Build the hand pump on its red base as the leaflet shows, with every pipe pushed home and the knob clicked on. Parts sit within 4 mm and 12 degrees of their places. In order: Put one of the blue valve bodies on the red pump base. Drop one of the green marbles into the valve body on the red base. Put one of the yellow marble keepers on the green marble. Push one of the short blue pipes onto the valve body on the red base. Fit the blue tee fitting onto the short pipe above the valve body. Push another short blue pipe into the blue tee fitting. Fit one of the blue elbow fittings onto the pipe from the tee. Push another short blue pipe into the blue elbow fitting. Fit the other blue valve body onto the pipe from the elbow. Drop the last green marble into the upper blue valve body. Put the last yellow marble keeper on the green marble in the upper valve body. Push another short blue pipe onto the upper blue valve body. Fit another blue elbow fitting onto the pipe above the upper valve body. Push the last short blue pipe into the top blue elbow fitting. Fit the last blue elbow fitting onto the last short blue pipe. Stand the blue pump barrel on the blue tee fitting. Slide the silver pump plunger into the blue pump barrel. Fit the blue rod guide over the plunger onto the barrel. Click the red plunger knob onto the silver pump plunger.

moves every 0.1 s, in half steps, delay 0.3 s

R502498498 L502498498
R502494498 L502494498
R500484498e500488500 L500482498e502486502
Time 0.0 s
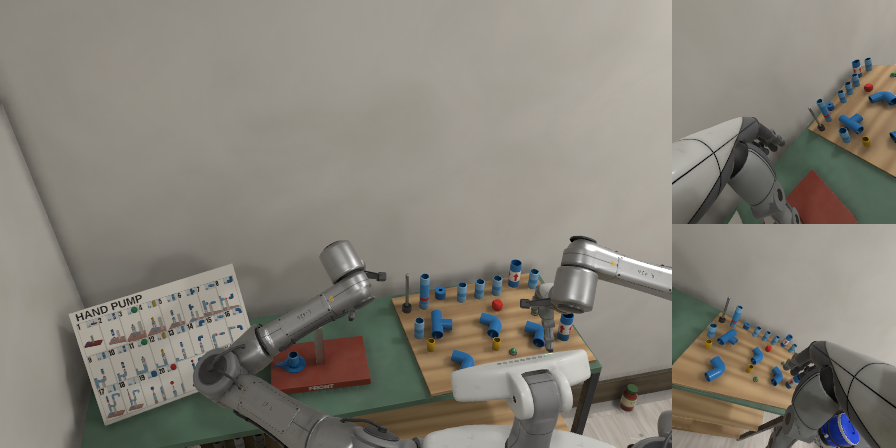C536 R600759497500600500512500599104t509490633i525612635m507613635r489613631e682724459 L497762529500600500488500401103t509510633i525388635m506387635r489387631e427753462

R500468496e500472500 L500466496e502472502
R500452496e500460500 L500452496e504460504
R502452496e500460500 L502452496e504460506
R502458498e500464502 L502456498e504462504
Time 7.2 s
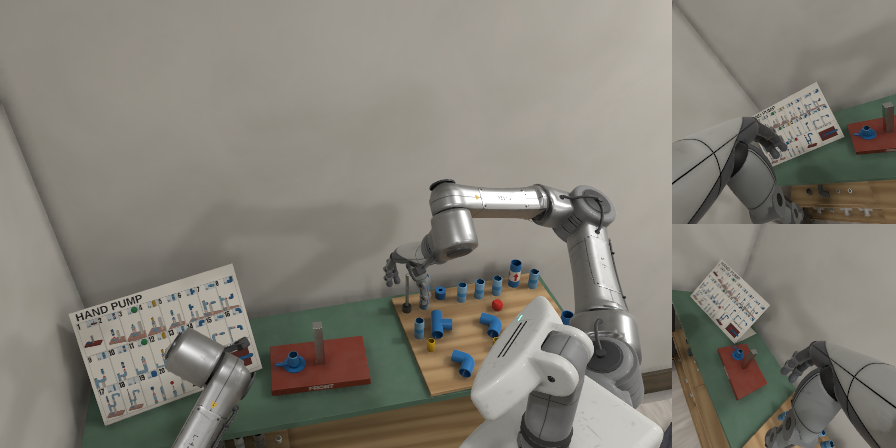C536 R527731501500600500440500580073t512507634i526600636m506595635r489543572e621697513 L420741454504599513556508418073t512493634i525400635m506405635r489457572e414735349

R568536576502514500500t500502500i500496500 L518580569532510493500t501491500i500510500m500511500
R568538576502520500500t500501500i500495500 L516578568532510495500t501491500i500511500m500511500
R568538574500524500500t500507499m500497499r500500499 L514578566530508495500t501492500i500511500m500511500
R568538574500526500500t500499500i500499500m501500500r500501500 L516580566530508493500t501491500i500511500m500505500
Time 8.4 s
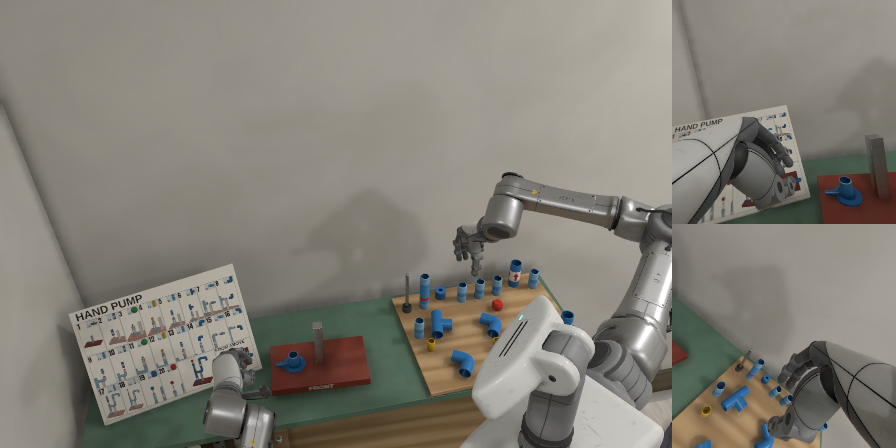C536 R569755550500600499477501597047t513519634i526583636m507583635r489543572e658700497 L431788500523575562545548425007t517460632i525435635m506439634r489457570e442782364

R562542570502538498500
R562542570502536498500 Lr500500501
R560544572502536500500
R562548572502536500500
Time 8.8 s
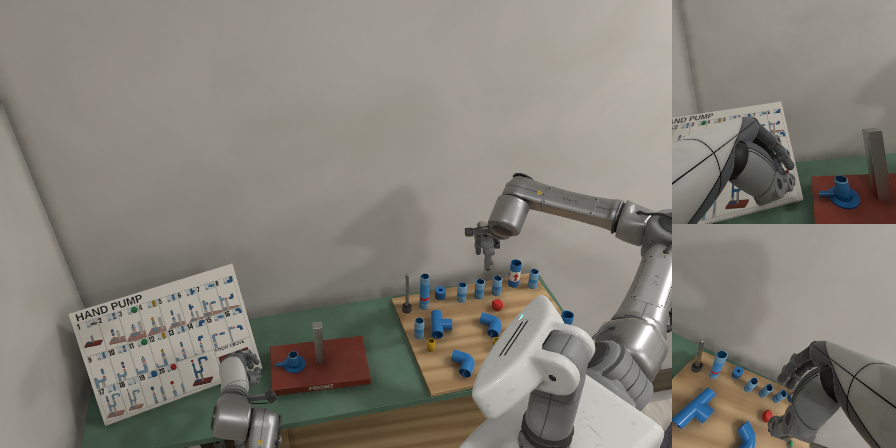C536 R585766568500600499508501600047t513519635i526583636m506583635r489543571e657705498 L432794505524573564544551426003t517458632i525438634m506439634r489456570e446785368

R562550570502534500500
R560550568502532498500
R558550568502530498500
R556552568502528498500
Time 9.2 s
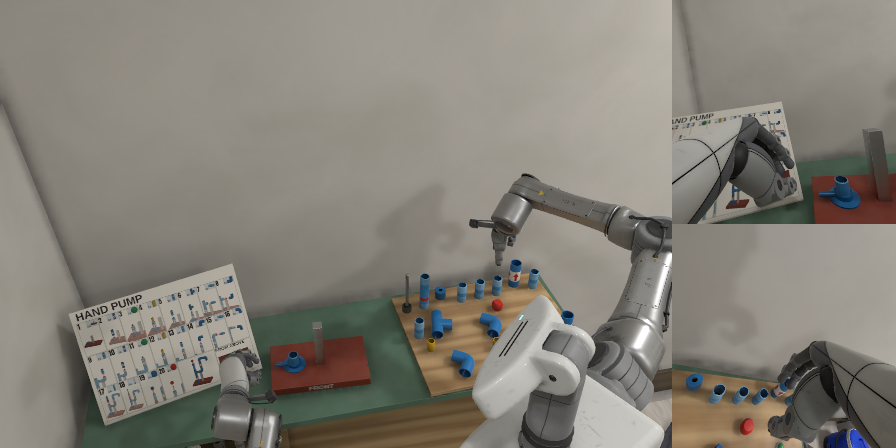C536 R597775582499600499531501595047t513519635i526583636m506583635r489543571e654710500 L432794505524573564545551426011t516463634i526436635m506435635r489456571e446785368

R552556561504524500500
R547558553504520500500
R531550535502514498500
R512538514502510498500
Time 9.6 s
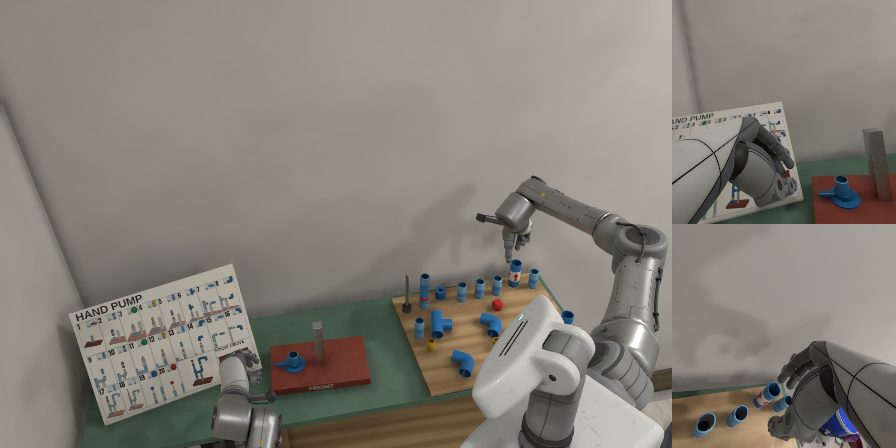C536 R611787599500600498553501585047t513519635i526583636m506583635r489543571e644720506 L432794505524573565545551426011t516463634i526436635m506435635r489456571e446785368

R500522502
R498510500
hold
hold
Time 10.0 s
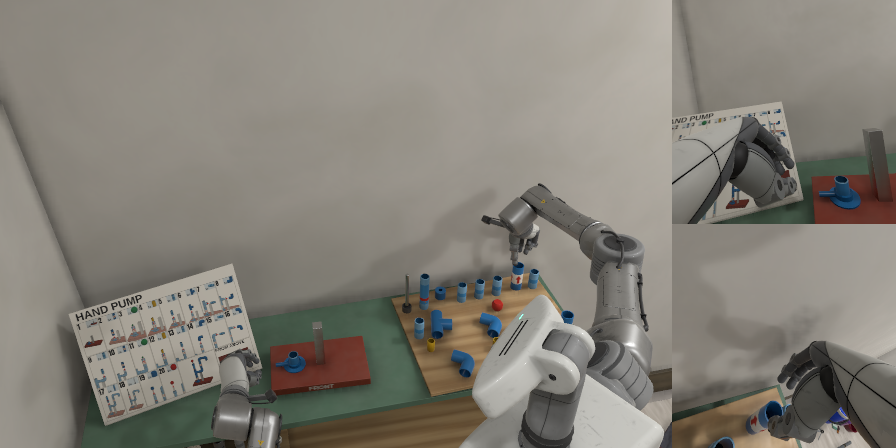C536 R617798606500600499560501580047t513519635i526583636m506583635r489543571e638726508 L432794505524573564545551426011t516463634i526436635m506435635r489456571e446785368

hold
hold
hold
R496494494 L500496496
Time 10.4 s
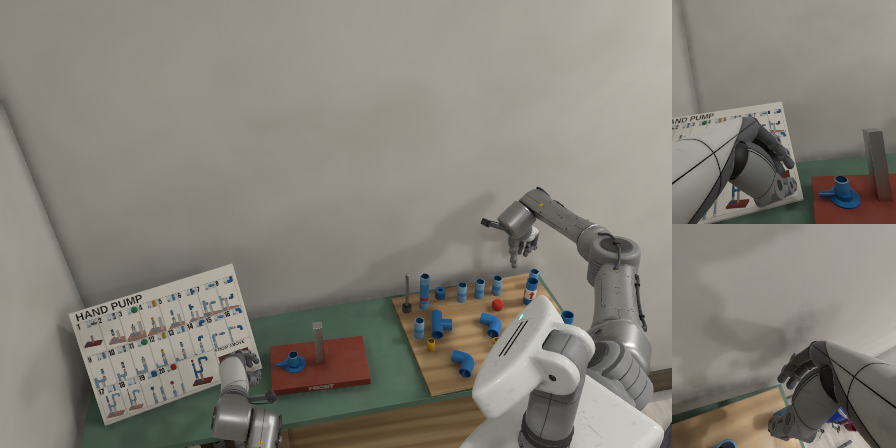C536 R617799606500600500560500580047t513519635i526583636m506583635r489543571e638726508 L432794505524573565545551426011t516463634i526436635m506435635r489456571e446785368

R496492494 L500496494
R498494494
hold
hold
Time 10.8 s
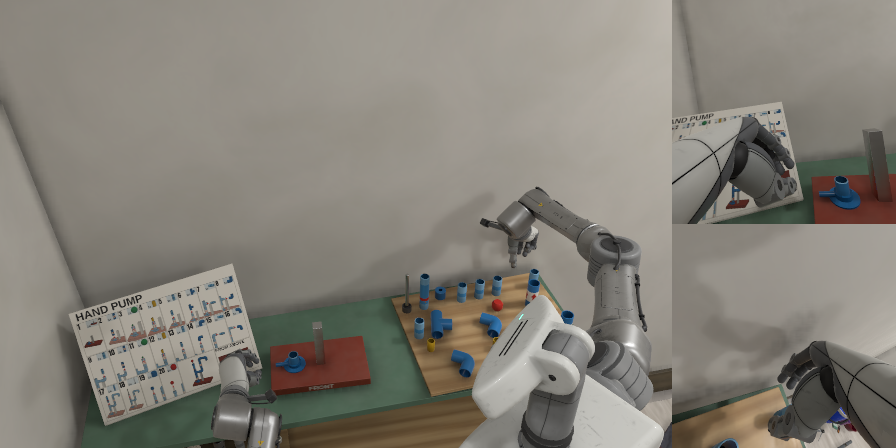C536 R617798606500600500560500580047t513519635i526583636m506583635r489543571e638726508 L432793505524573565545551426011t516463634i526436635m506435635r489456571e446785368

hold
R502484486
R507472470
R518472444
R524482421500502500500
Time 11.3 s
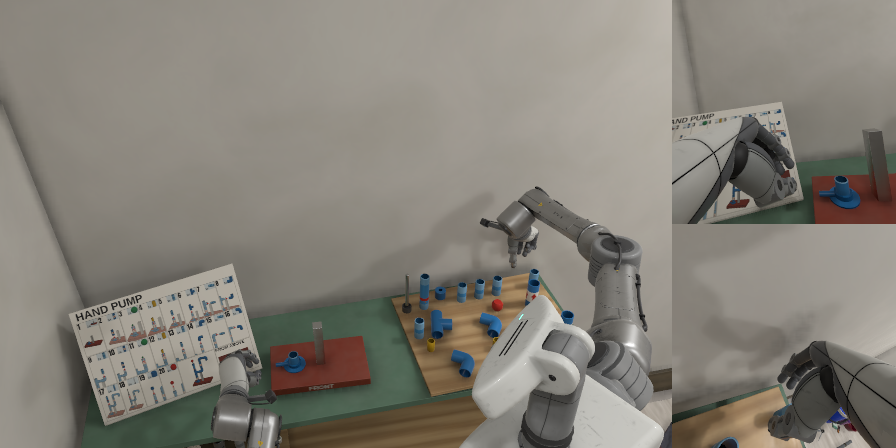C536 R617798606500600500560500580047t513519635i526583636m506583635r489543571e639725508 L432793504524573564545551426011t516463634i526436635m506435635r489456571e446785367

R528492411
R526502415
R518514438
R509520464
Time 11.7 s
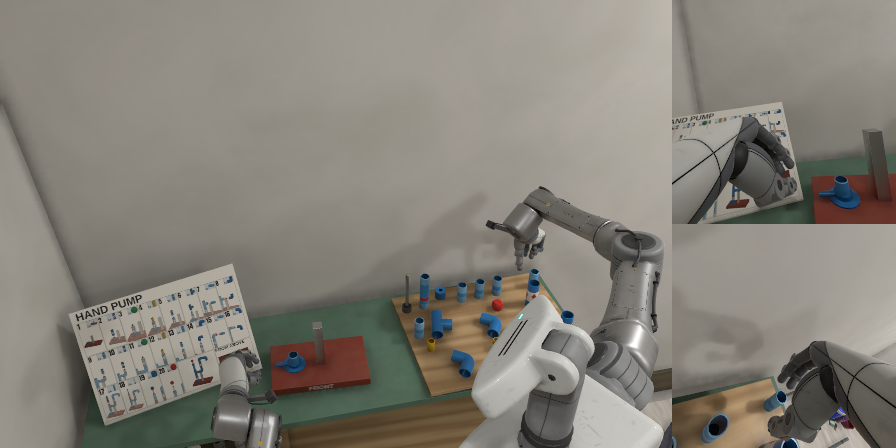C536 R620794596500600501561499579047t513519635i526583636m506583635r489543571e650720503 L432793504524572565545551426011t516463634i526436635m506435635r489456571e446785367

R502516484
R500508492
R500500496
hold
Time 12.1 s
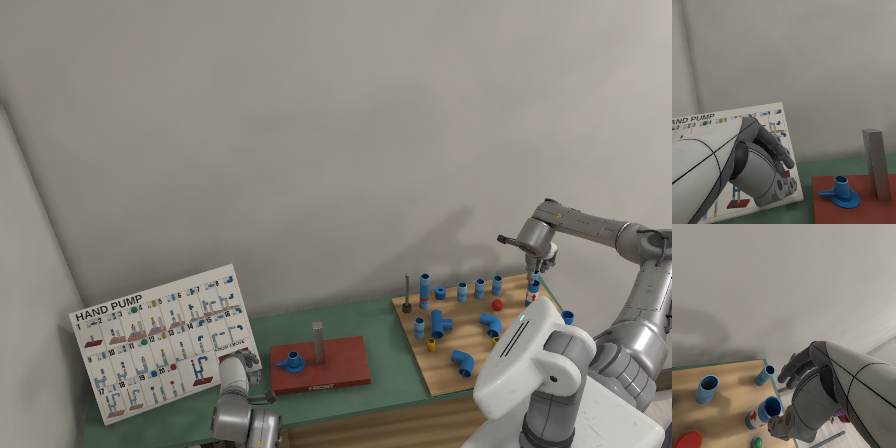C536 R624797583500600501561499579047t513519635i526583636m506583635r489543571e659715497 L432793504524572565545551426011t516463634i526436635m506435635r489456571e445785367

hold
hold
hold
hold
hold
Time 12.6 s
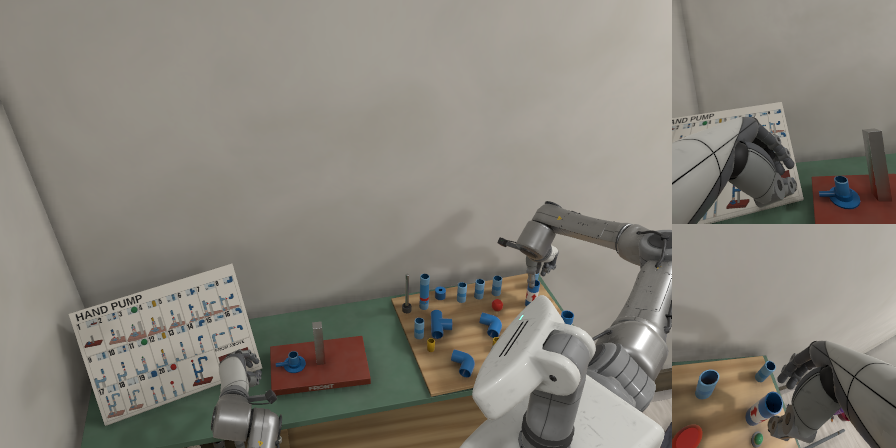C536 R624798583500600500561500579047t513519635i526583636m506583635r489543571e659715497 L432793504524573564545551426011t516463634i526436635m506435635r489456571e446785367

R502498498
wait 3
R498508498
R498520498
R498530498
R500532498
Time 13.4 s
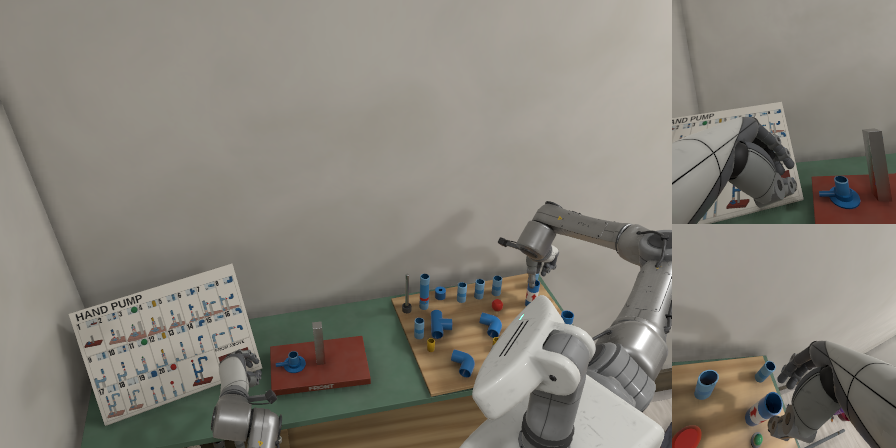C536 R624798583500600500561500579047t513519635i526583636m506583635r489543571e659716497 L432793504524573565545551426011t516463634i526436635m506435635r489456571e446785367

R500530496
R500524496502500502500
R500514496
R500504498
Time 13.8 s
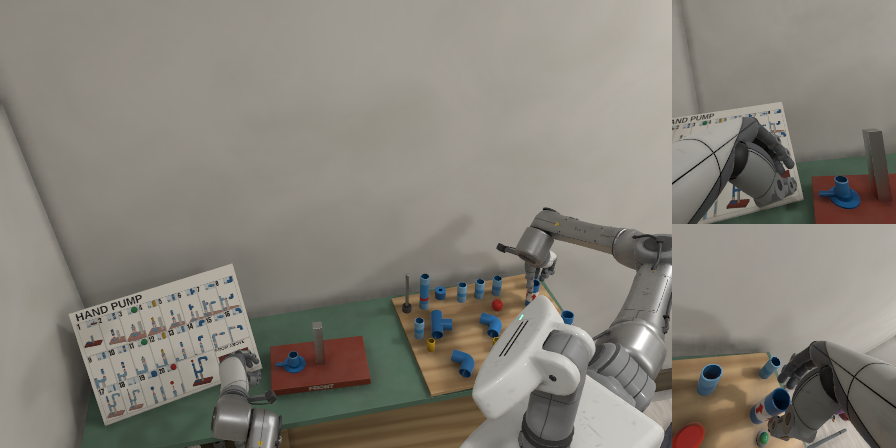C536 R624805583500600500561500579047t513519635i526583636m506583635r489543571e657720498 L432793504524573564545551426011t516463634i526436635m506435635r489456571e446785367

hold
hold
hold
Rt501504500i500496500m500497500
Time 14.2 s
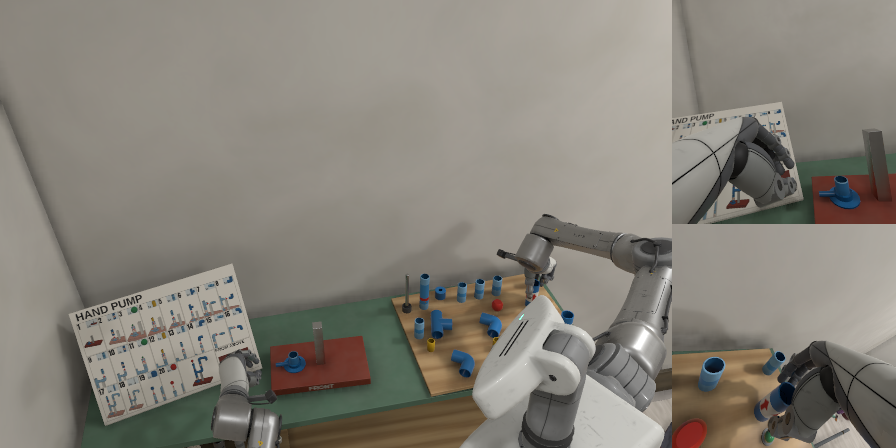C536 R624808583499600500561500579047t513519635i526583636m506583635r489543571e657721498 L432793504524573565545551426011t516463634i526436635m506435635r489456571e446785367

Rt501506500i500494500m500495500
hold
Rt501505500i500494500m500495500
Rt501505500i500494500m500495500
Rt501505500i500494500m500495500
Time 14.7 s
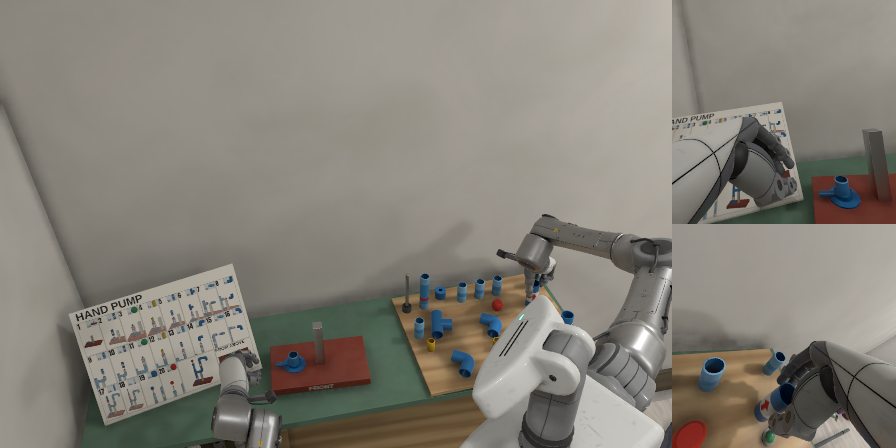C536 R624808583499600500561500579038t514524635i526578636m506579635r489543571e657721498 L432793504524573565545551426011t516463634i526436635m506435635r489456571e446785367

Rt501505500i500494500m500495500
Rt500500499i500499500m500495500
Rm500495500
Rt501507498i499495498m500498499
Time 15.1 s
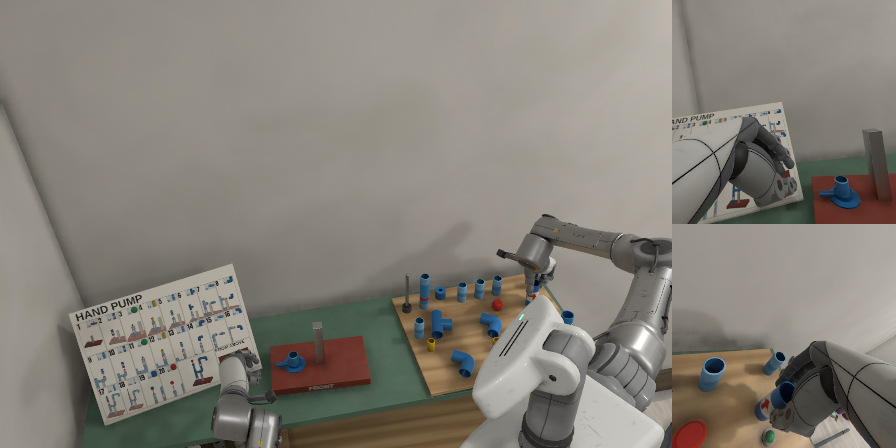C536 R624808583499600500561500579028t515528635i526572636m506573635r489543571e657721498 L432793504524573565545551426011t516463634i526436635m506435635r489456571e446785367

Rt502517497i499491498m500496498r500500497
Rt502517497
R500490496t502517496i499491498m500494498r500500497
R500476496t501517495i498489497m500493497r500500497
R498458498t501517495r500500497
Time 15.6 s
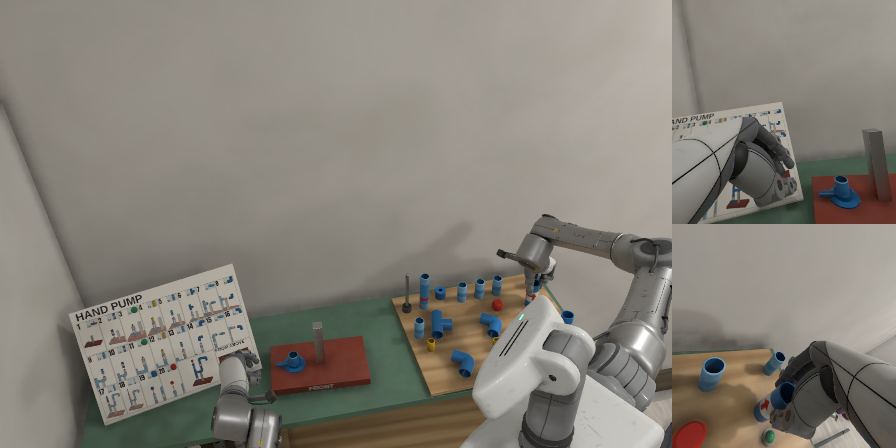C536 R624808583499600500561500579026t515528634i526571635m506571635r489543570e657721498 L432793504524573565545551426011t516463634i526436635m506435635r489456571e446785367

R496444496498498502500t501518495r500500497
R488428494496496504500t501518495r500501497
R478408491494494506500t502519494i498488496m500492497r500501497
R464398487492492508500t502521494i498487496r500501497
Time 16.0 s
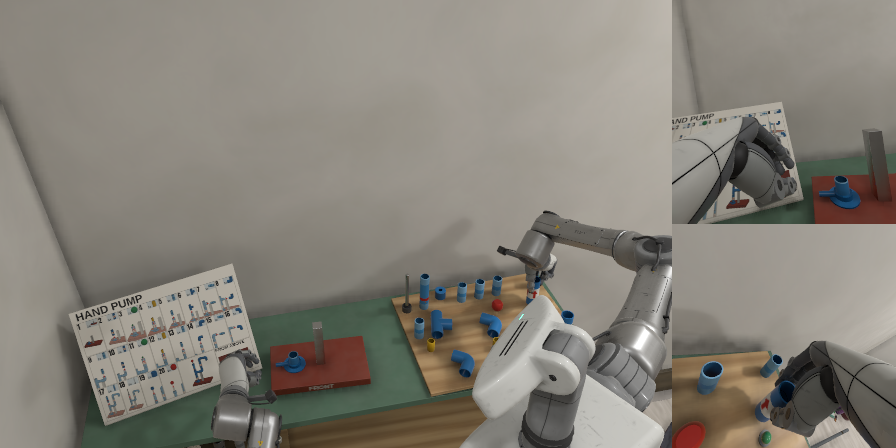C536 R624803583499600500561500579025t515530634i526571636m506571635r489544566e659717497 L432793504524573565545551426011t516463634i526436635m506435635r489456571e446785367

R452398485492492510500t502523493i498486496m500490496
R440404482492492510500t502523493r500501498
R431412480492490508500t502523493
R423418476492488508500t502523493r500501499
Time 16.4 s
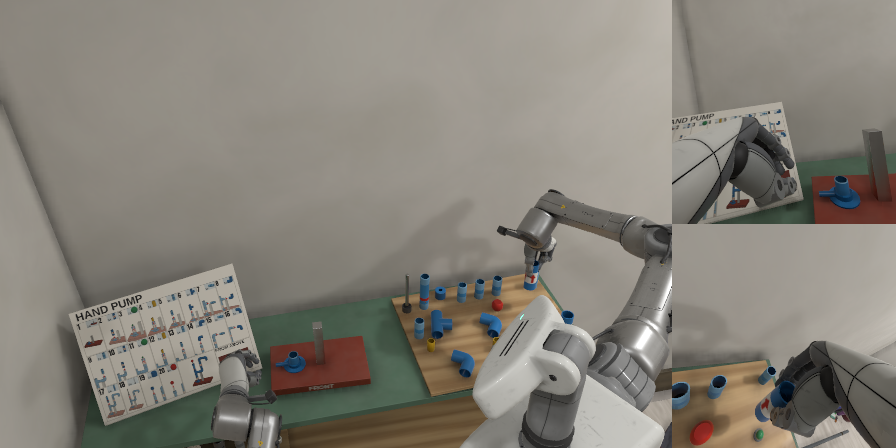C536 R618784581495600496557506582025t515530634i526571636m506571635r489545562e660708496 L432793504524573565545551426011t516463634i526436635m506435635r489456571e446785367

R417424474492486508500t502523493r500501499
R413430474492486508500t502523493
R409438471494484506500t502523493m500491497
R405444471494484506500t502523493
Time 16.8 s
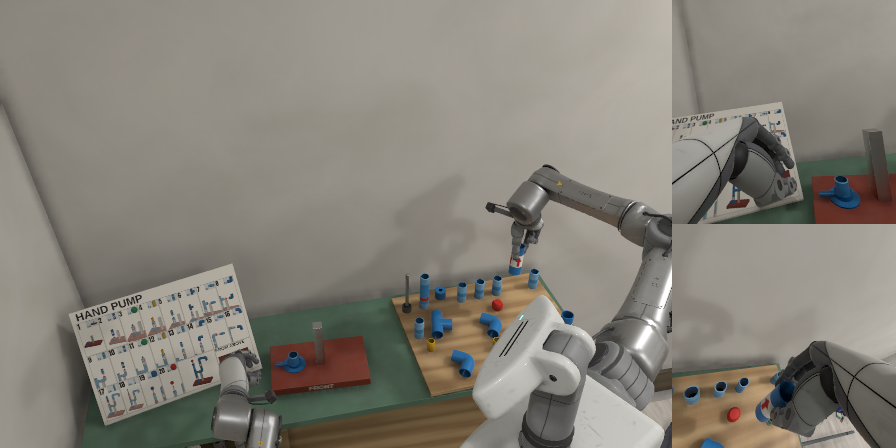C536 R603766577489599490550514585025t515530634i526571636m507571635r489546561e657704498 L432793504524573564545551426011t516463634i526436635m506435635r489456571e446785367

R401448469496482504500t502523493
R399452469498482502500t502523493
R399458467498482502500t502523493
R397464467498480502500t502523493
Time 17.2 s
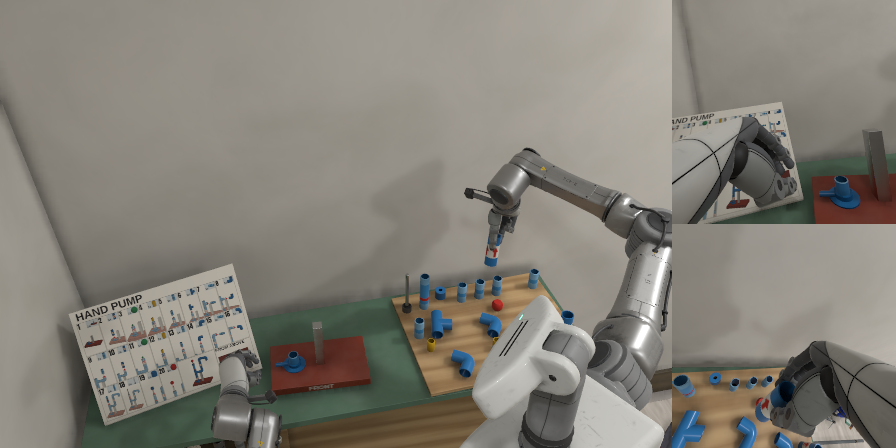C536 R584754571486598484540520590025t515530634i526571636m507571635r489546560e649704503 L432793504524573565545551426011t516463634i526436635m506435635r489456571e446785368

R397468467500480500500t502523493
R395472465504480498500t502523493
R393476465506482498500t502523493
R391482463506482498500t502523493
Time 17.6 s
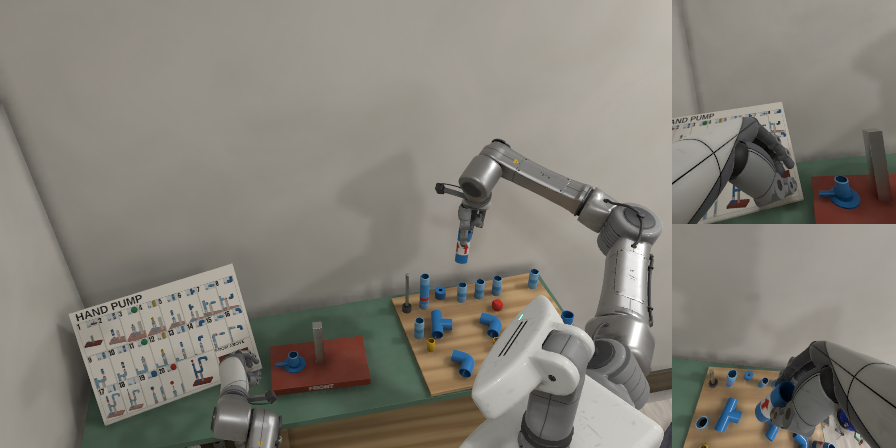C536 R562746565488598481526521594025t515530634i526571636m507571635r489546560e636705509 L432793504524573565545551426011t516463634i526436635m506435635r489456571e446785367

R391486463506482498500t502523493
R391490465508482498500t502523493
R391494465510482498500t502523493
R391500463510482496500t502523493
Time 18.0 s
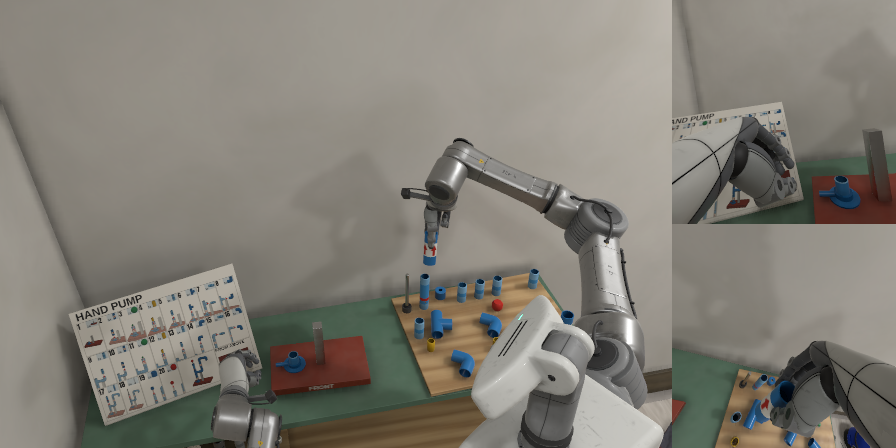C536 R540742558492598484514517598025t515530634i526571636m507571635r489546560e620705514 L432793504524573565545551426011t516463634i526436635m506435635r489456571e446785367

R391504463510484496500t502523493
R391510463512486498500t502523493
R393516463512488498500t502523493 L500498498
R397522463512488498500t502523493
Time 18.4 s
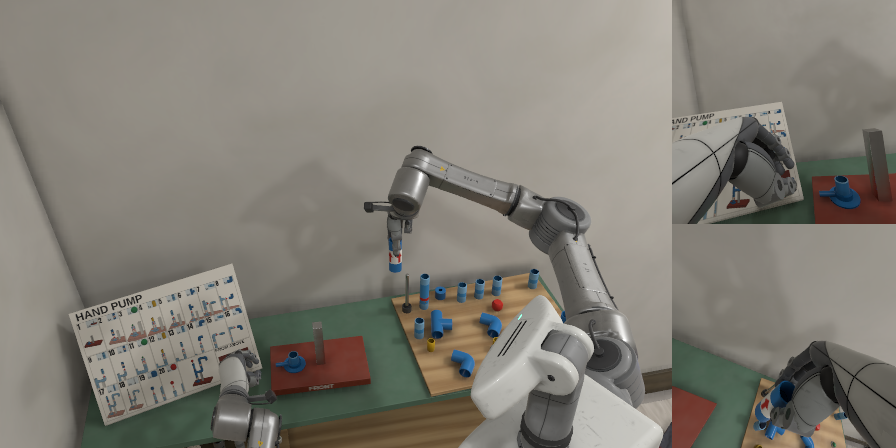C536 R520741552496599488503512599025t515530634i526571636m507571635r489546560e606705516 L432793504524573565545551426011t516463634i526436635m506435635r489456571e446785367

R399528465512490498500t502523493e406518485
R399536467508492500500t502523493e400524481
R401542467t502523493e401526475
R407550469502498502500t502523493e407528471
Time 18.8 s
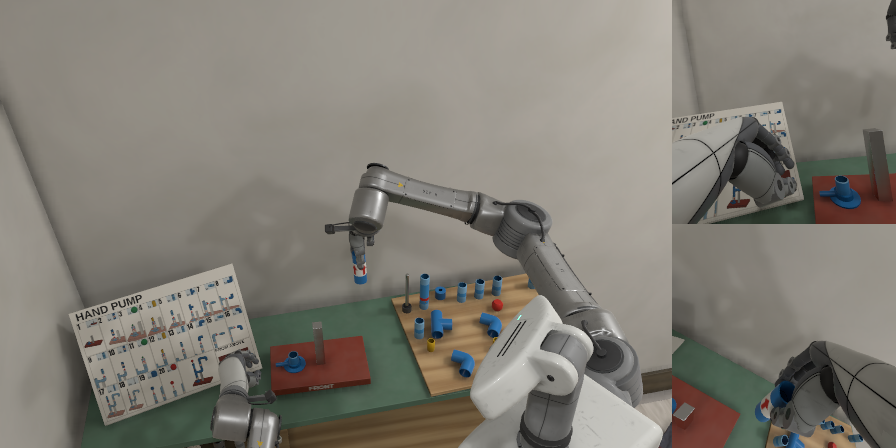C536 R497745545500600496493504600025t515530634i526571636m507571635r489546560e586705515 L432793504524573565545551426011t516463634i526436635m506435635r489456571e446785367

R413558472t502523493e409532465 Le498498506
R419566474t502523493e415538462
R425576474t502523493
R435586478t502523493
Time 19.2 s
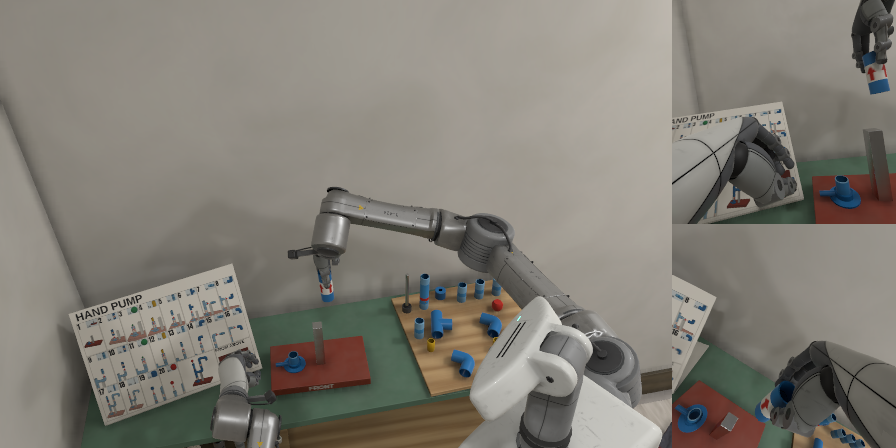C536 R473756537500600499489501599025t515530634i526571636m507571635r489546560e562711508 L432793504524572565545551426011t516463634i526436635m506435635r489456571e445786367

R448594483t502523493
R464594489t502523493
R478588493t502523493
R492570496t502523493
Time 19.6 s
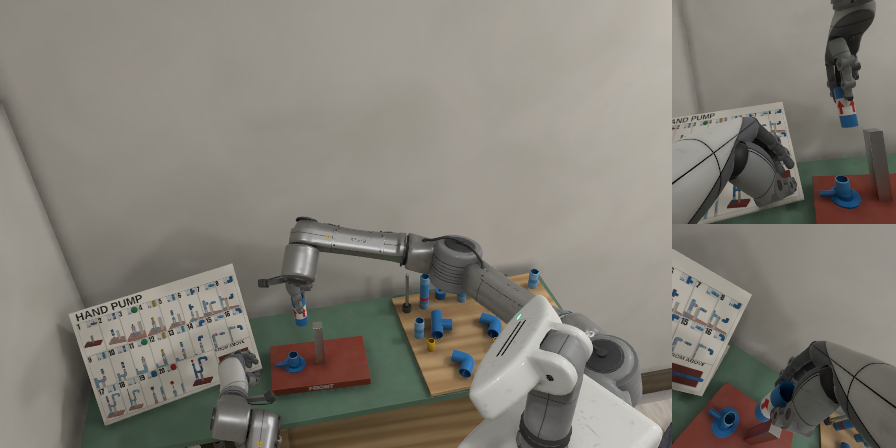C536 R457772532501600499489501599025t515530634i526571636m507571635r489546560e547720499 L432794504524572565545551426011t516463634i526436635m506435635r489456571e446785367

R502548498t502523493
R504526500t502523493
R506514500t502523493
R504504500t502523493
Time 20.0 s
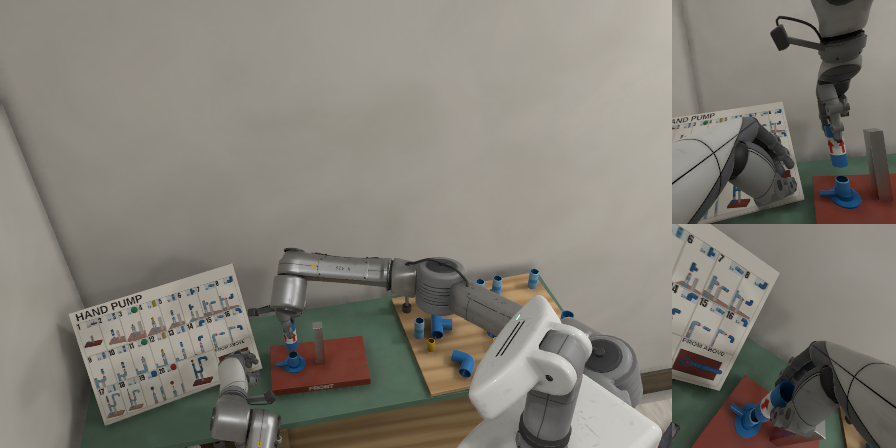C536 R452789531500600499489501599025t515530634i526571636m507571635r489546560e543727495 L432793504524572565545551426011t516463634i526436635m506435635r489456571e446785367

R504500500t502523493i498486495
Rt502523493
Rt502523493
Rt502523493
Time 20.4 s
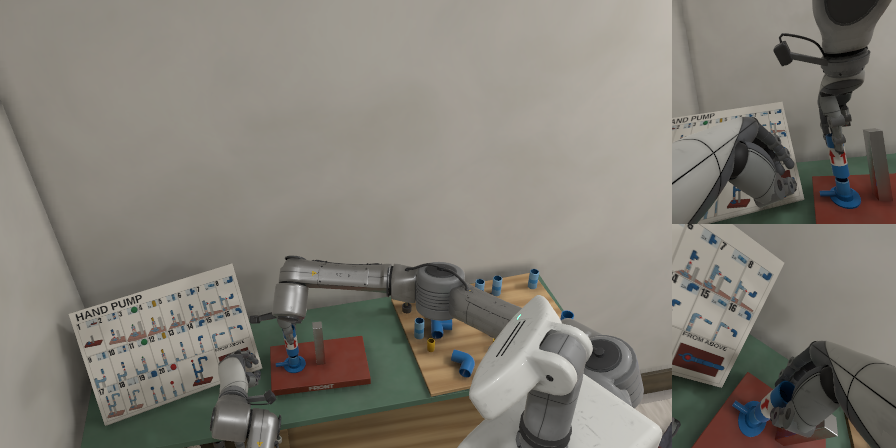C536 R452792531500600500489500599025t515530634i526571636m507571635r489546560e543728495 L432793504524572565545551426011t516463634i526436635m506435635r489456571e446785367

Rt502523493
Rt502523493
R506498500t502523493
R508498500t502523493
Rt502523493
Rt502523493
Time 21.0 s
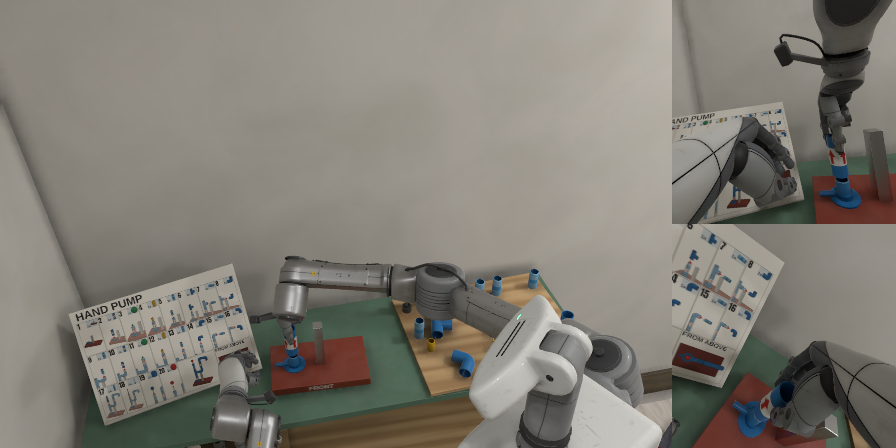C536 R452792531500600500489500599025t515530634i526570635m507571635r489546560e543728495 L432793504524572565545551426011t516463634i526436635m506435635r489456571e446785367

Rt502523493
Rt502523493
R502500496502500500500t502523493
R504506494504500500500t502523493
R504512494504500502500t502523493
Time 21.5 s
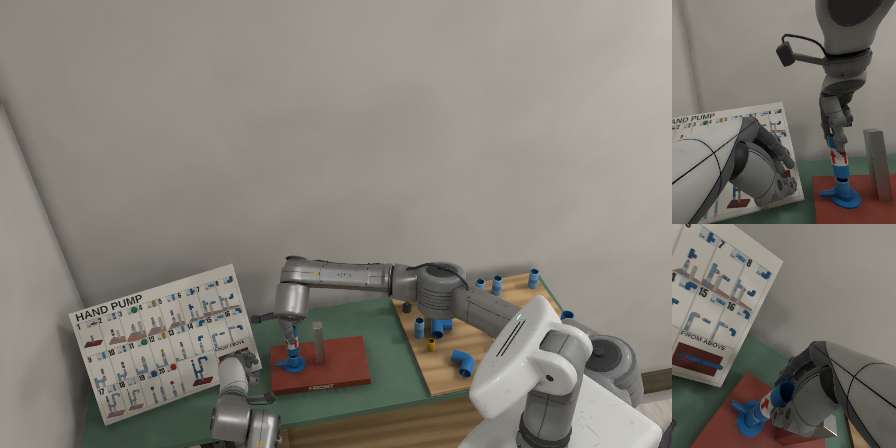C536 R453792531500600500489500599025t515530634i526570635m507571635r489546560e543728495 L432793504524572565545551426011t516463634i526436635m506435635r489456571e446785367

R504514498t502523493
R504516500t502523493
R504518498t502523493
R502516498t502523493
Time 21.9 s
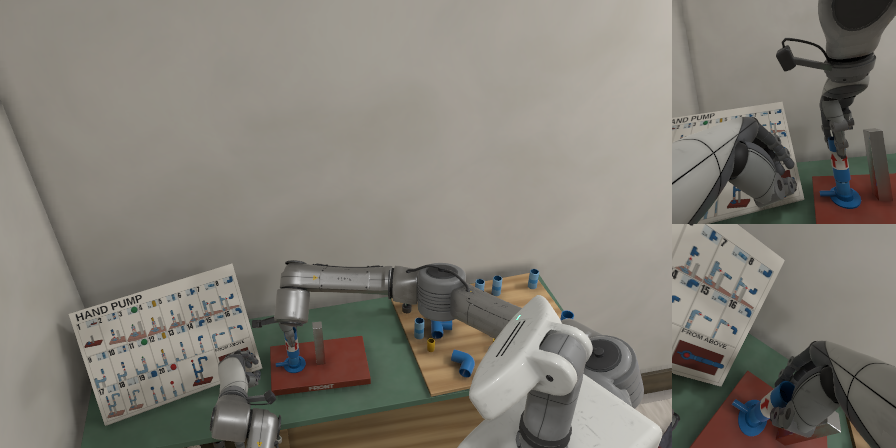C536 R453794531499600502489498599025t515530634i526570635m507571635r489546560e544729495 L432793504524572565545551426011t516463634i526436635m506435635r489456571e446785367

R502514498t502523493
R504514498t502523493
R504516500t502523493
R504516500t502523493
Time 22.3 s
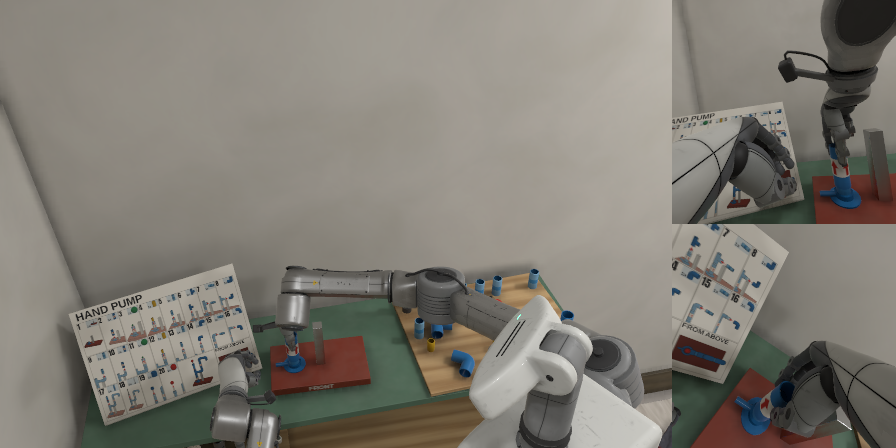C536 R453798531499600502489498599025t515530634i526570635m507571635r489546560e543731494 L432793504524572565545551426011t516463634i526436635m506435635r489456571e446785367

R504514500t502523493
R504510498t502523493
R504506498t502523493
Rt502523493
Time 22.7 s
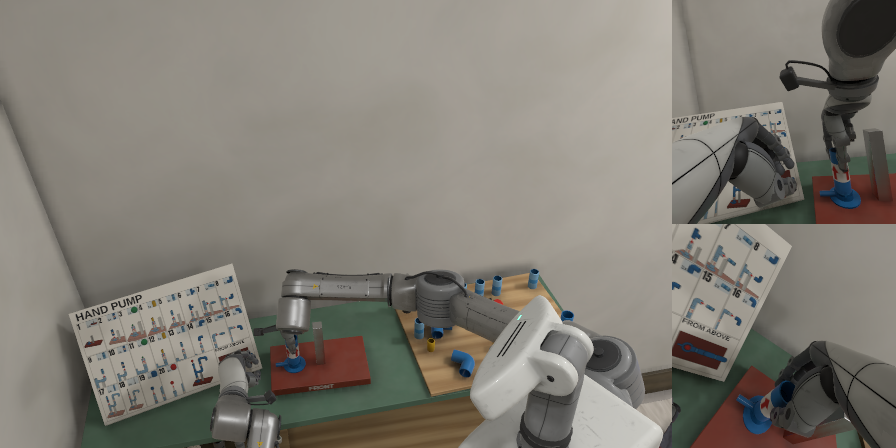C536 R453801531499600502489498599024t515530634i526570635m507571635r489546560e543732494 L432793504524572565545551426011t516463634i526436635m506435635r489456571e446785367

Rt502523493
Rt502523493
Rt502523493
Rt502523493
R504502498t502523493
R502500498t502519495i498488497m500493498
Rt501508498i499495499m500497499e494510494
Rt500499500i500501500m500501500
hold
Ri500501500m500501500
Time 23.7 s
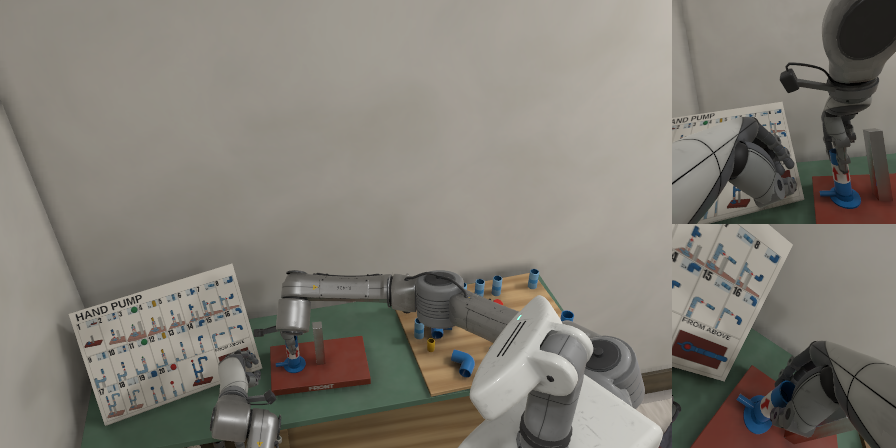C536 R453801531499600502490498599025t515529634i526570635m507571635r489546560e543733494 L432793504524572565545551426011t516463634i526436635m506435635r489456571e446785367

Rt500499500i500501500m500501500
Rt500498500i500502500m500502500
R504496498t499496500i500504500m500505500r500499502
Ri499504500r500499506
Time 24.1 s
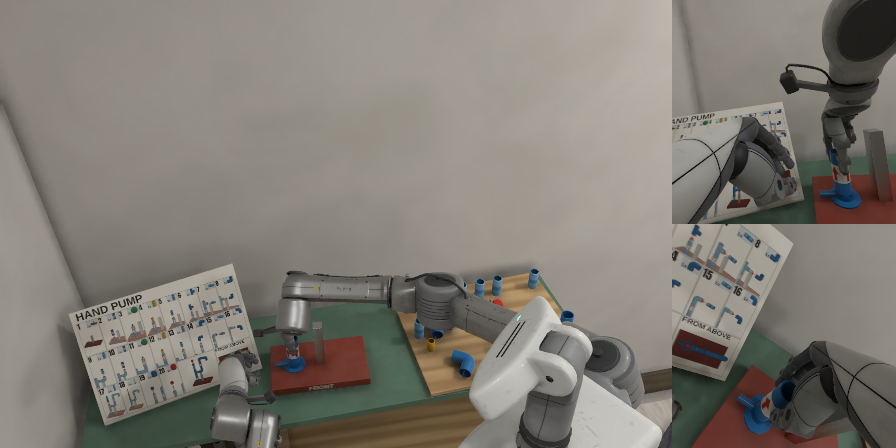C536 R453802531499600502490498599029t515527634i527572635m507573635r489546560e543734494 L432793504524572565545551426011t516463634i526436635m506435635r489456571e446786367

Rt500498500m500503500r500499507
Rr500499506
R504484498r500499505
R504466498r500499504
R504450498r500499503
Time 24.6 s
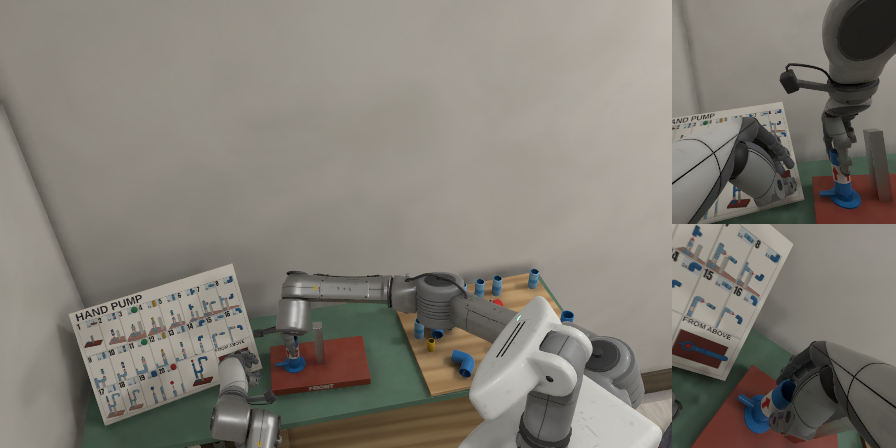C536 R453801531499600502489498599036t514524634i526577635m507577635r489545566e543734494 L432793504524572565545551426011t516463634i526436635m506435635r489456571e446786367

R504442498t500501500i500499500
R508430498500502500500t501505500i500496500m500496500
R516416498
R534406499500502498500t500501500i500499500m500499500
